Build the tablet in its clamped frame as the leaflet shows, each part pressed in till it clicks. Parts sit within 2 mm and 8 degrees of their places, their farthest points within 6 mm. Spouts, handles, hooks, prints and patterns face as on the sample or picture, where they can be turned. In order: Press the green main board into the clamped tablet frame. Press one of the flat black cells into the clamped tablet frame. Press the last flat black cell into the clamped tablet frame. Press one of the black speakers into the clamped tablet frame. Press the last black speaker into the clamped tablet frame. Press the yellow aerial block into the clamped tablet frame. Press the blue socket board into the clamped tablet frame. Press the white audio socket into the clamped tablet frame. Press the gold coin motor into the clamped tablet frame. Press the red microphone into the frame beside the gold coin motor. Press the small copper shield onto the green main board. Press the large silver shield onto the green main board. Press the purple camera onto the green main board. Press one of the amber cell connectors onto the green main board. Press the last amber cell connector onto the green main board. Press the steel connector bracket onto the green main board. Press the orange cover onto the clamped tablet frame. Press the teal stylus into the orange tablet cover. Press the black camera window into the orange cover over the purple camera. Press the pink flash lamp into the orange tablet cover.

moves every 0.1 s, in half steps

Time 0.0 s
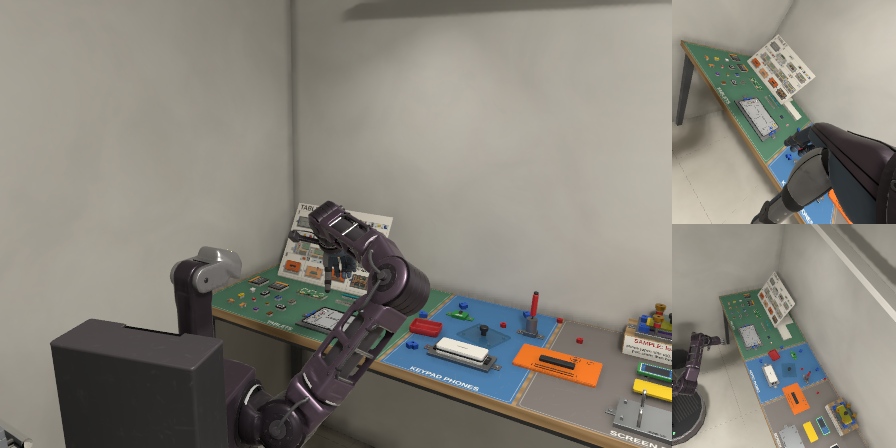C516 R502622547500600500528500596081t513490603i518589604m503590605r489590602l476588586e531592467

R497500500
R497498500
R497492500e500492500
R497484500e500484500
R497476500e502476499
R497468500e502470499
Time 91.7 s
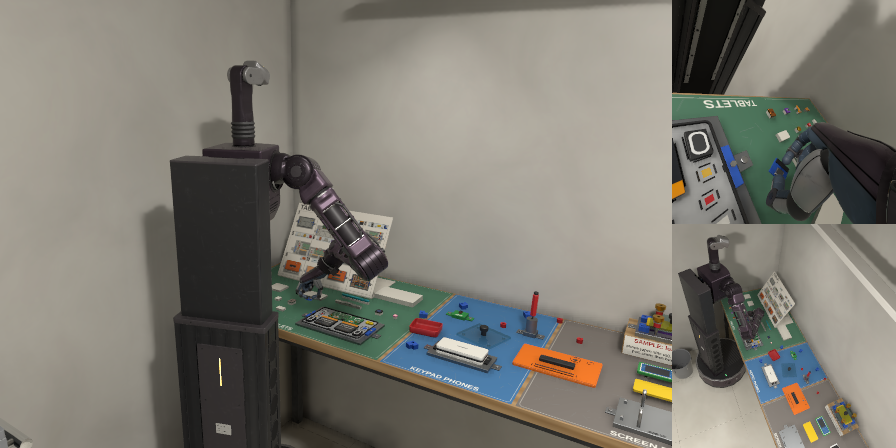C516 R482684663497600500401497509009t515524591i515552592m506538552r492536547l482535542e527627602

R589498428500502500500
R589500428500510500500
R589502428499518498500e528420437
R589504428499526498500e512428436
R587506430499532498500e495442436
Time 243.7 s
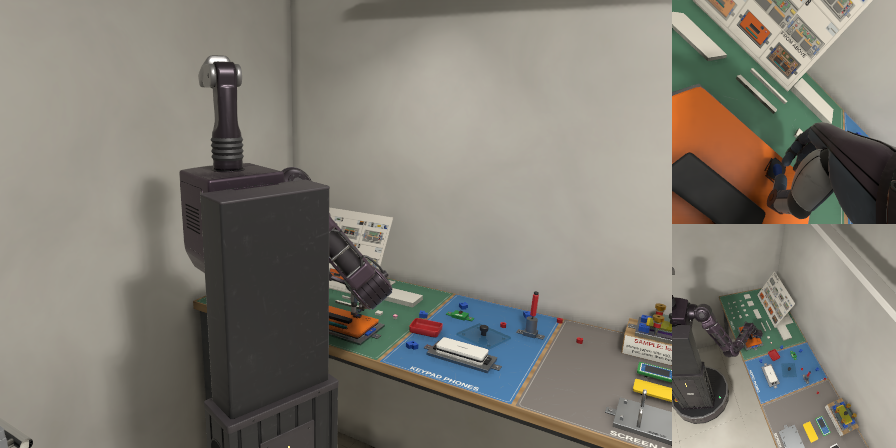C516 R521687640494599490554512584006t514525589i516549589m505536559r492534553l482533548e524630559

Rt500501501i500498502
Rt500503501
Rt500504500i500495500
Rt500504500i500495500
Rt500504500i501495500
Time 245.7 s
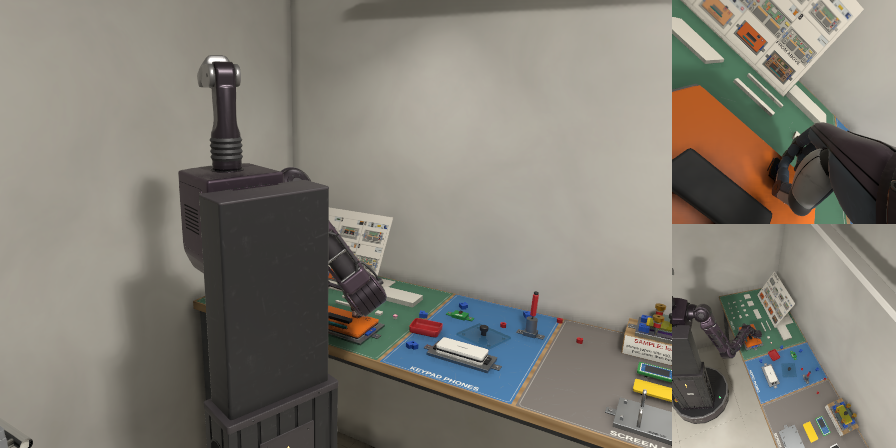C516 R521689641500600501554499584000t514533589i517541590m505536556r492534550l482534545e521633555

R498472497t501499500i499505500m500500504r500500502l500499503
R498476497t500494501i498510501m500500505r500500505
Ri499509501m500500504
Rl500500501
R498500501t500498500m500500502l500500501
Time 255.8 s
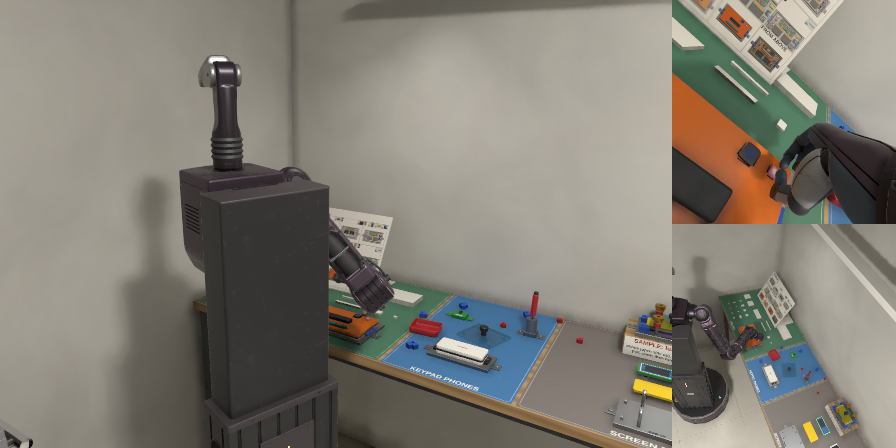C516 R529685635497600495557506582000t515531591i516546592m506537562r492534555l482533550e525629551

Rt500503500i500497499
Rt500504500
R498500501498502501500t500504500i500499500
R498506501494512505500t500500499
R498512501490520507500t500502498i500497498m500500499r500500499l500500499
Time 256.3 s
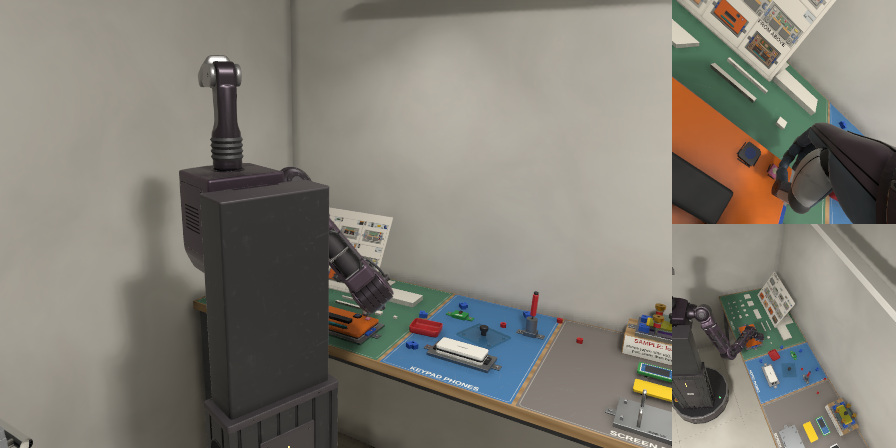C516 R529686635494600493561510578000t515533591i516543592m506537562r492534555l482533550e524630552

R498516501494516505500m500500497r500500498l500500498
R497516500i501497499r500500497
R496514498506500495500m500500497l500500498
R496510498510500490500t501504498i501497498r500501498
R495510496512500489500t501507497i501494497m500500498l500501498
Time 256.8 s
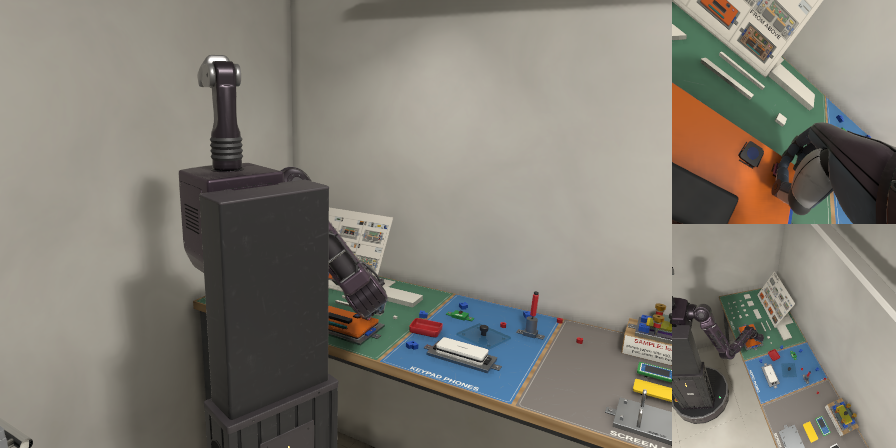C516 R529689636497600496565505575000t514533590i517542590m506537558r492534552l482533547e521632553

R496508498510500490500t501509496i501493496m500500497r500500498
R498504497r500500498l501501498
R499502498502498499500m500500497r500500498l500501498
R499500498500492500500r500500498
R499500498499484498500m500501498r500501498l500500498
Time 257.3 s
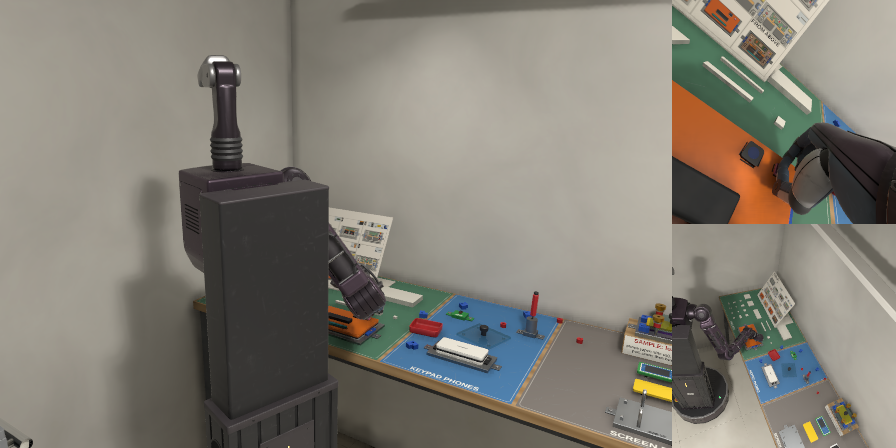C516 R529689636500600500563500578000t514534590i516542591m506537554r492534549l482535544e520633550

R499500498499480498500l500500499
R499502498500480500500
Rr499501499
R499504498500496500500
R497508500
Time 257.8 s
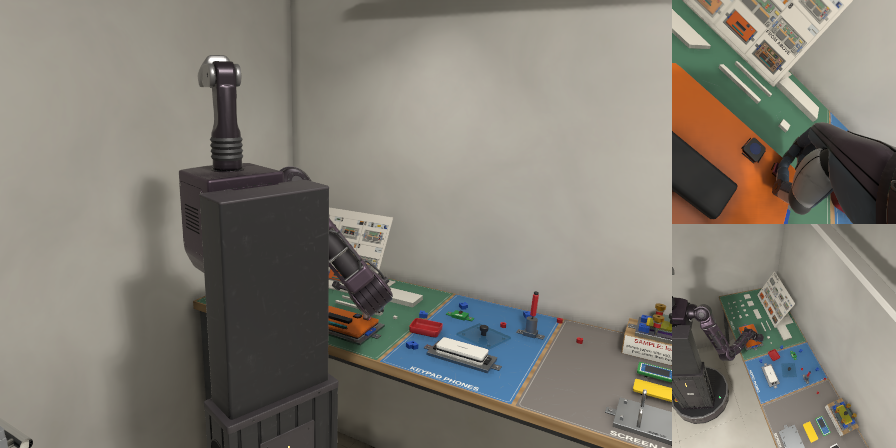C516 R529689636500600500553500585000t514534590i516542591m506538553r491536547l482535543e524630549

R497514500
R499520498
R499526498
hold
hold
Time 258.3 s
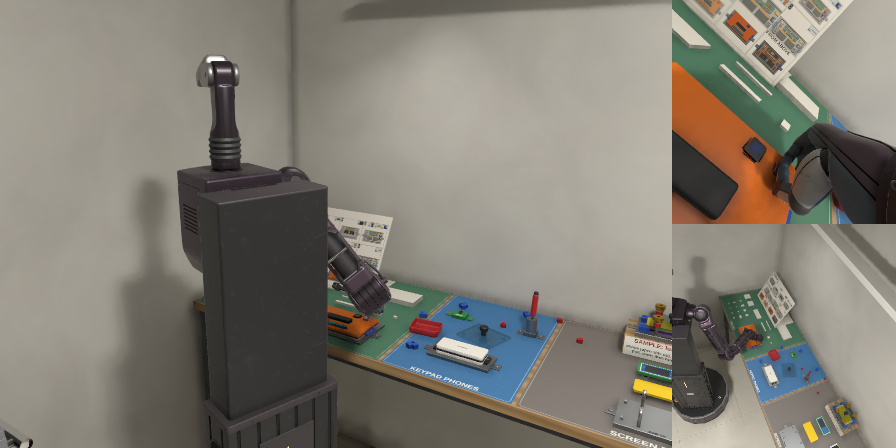C516 R529689636500600501553499585000t514534589i516542589m506538553r491536547l481535543e523630550

R498510497
R498496497t501508497e509494498
R499482498t501504498i501496498m500500501r500500501l500500501
R497470500t501498500i500504500m499499506r500499503l501498503
R494474499t500494501i498509501m499499507r500499505l501498504
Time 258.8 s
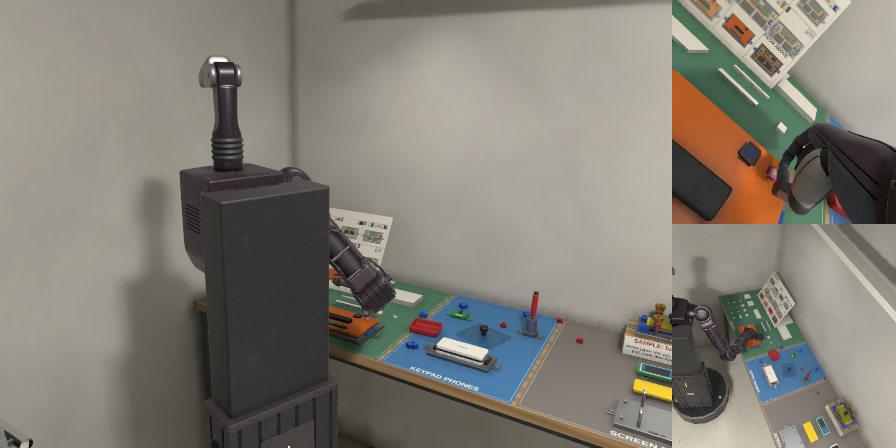C516 R529685636500600500553500585000t515533590i516544590m505537557r491535549l482534545e525629549

R496490498t500493501i499509501
Ri499506501m500500502l500500502
Rm500500502r500500502
R497498500t500495500i499505500l500500501
R497486500t499490501i498509500r500500502l500500501
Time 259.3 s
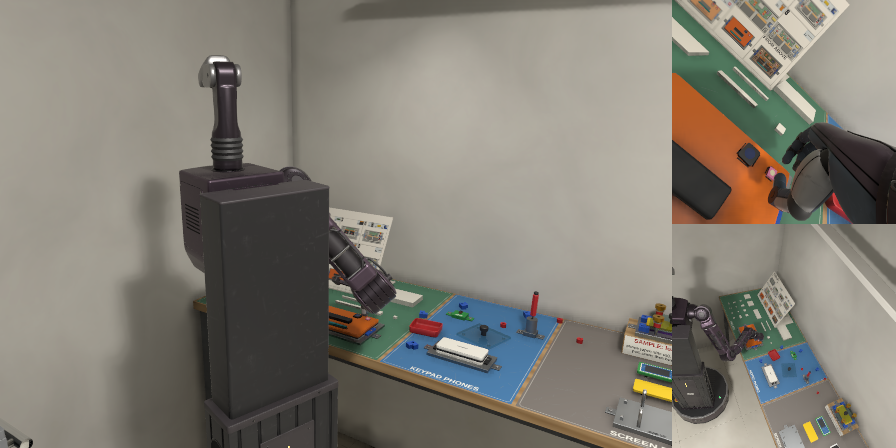C516 R529684635500600500553500585009t514525590i515555592m505537562r491535553l482533548e526629549

R500470500i499508500m500500501l500500501
R507448500t499495500l501500501
R514430499t500499499r500499501l501500501
R527426500
R539430498l500500501
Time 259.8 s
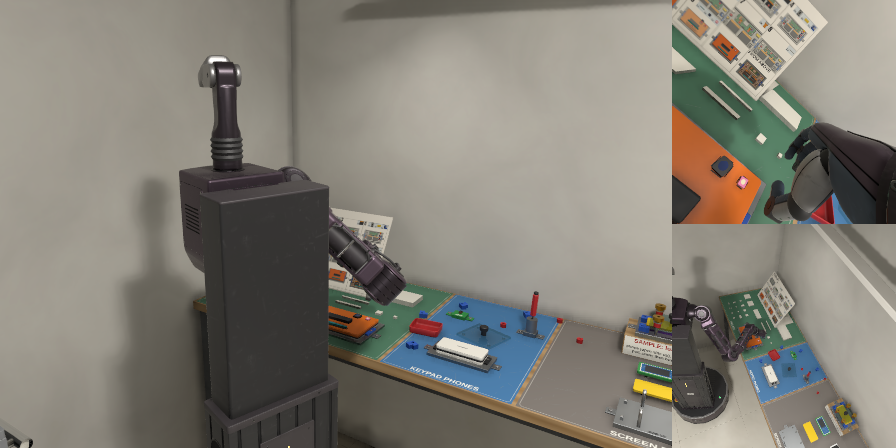C516 R534669635500600500553500584018t514518590i514561592m505537562r491534555l482533550e531623548

R536448498e532462499
R526470498
R513488500
hold
hold
hold
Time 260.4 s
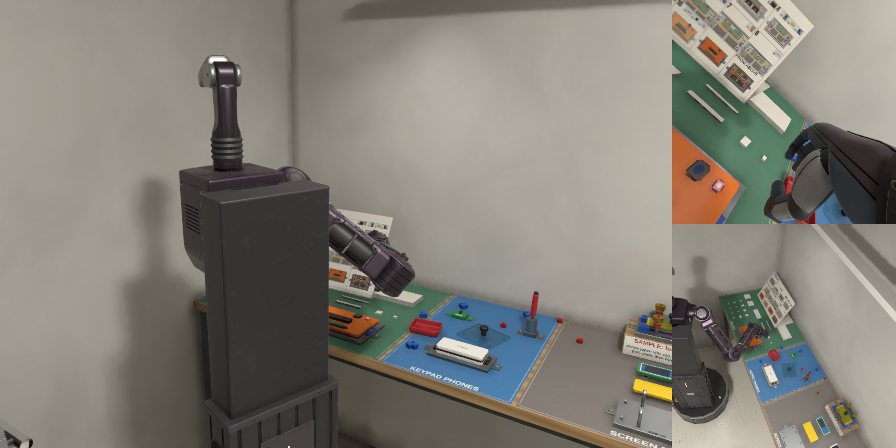C516 R539663635500600500553500585018t514518590i514561592m505537562r491534555l482533550e536617547

hold
R485508504t500505500i500495500
R470520507
R454540512t501504500i501495500
R440560517i501495500
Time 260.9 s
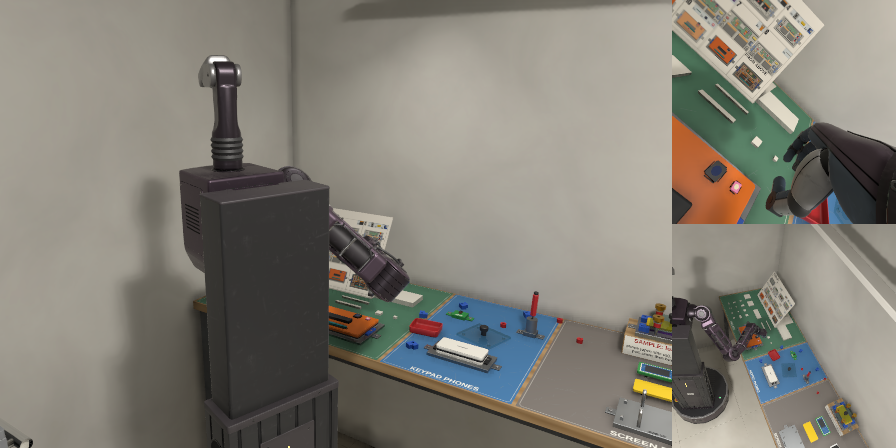C516 R532670637500600500554500584011t514523590i515556592m505537562r491534555l482533550e533621549

R434570519
R439570518t500502500i500497500
R456558511t500503500
R475540506t500503500
R488520501t500500499i500497499
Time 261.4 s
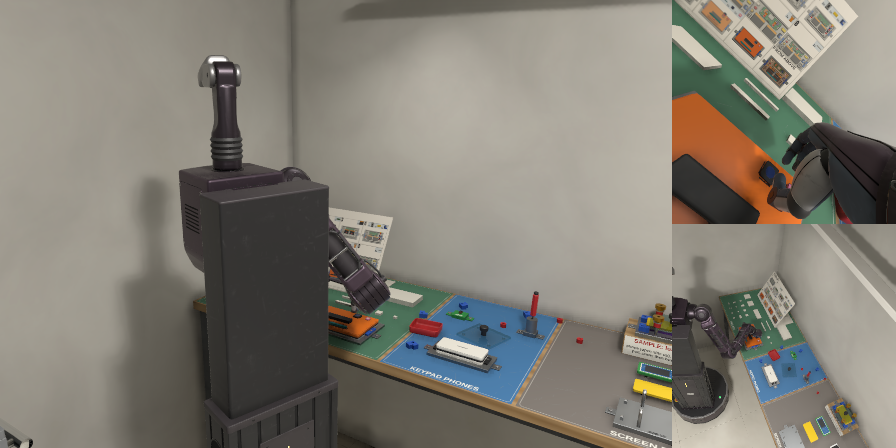C516 R521685640500600500553500585006t515526590i515552592m505537562r491534555l482533550e523631554

Rt500503499i501495498m500500498r500500498l500500498
Rt500500499i500499500m500499500r501500500l501500500
Rt500504499i500497499m500500499r500500499l501500499
R498500501498500501500t500503501i500496501m500500501r500500501l500500501
R500508503488500507500
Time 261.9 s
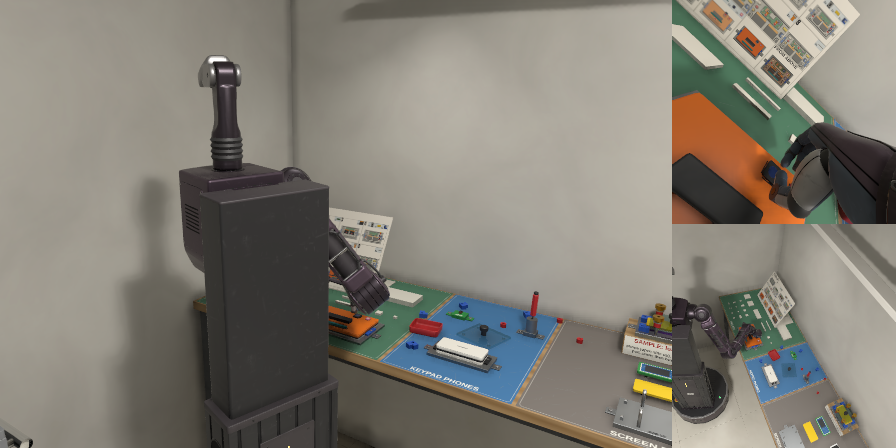C516 R521685640499600499553502585000t515529590i515547591m505536561r492534555l482533550e522632554

R500514503480500513500t500503501i501496501
R498510501484500509500t500504501i501496500e515488526
R498504501t500504500
R497506500t500504500
R496512498t500500499
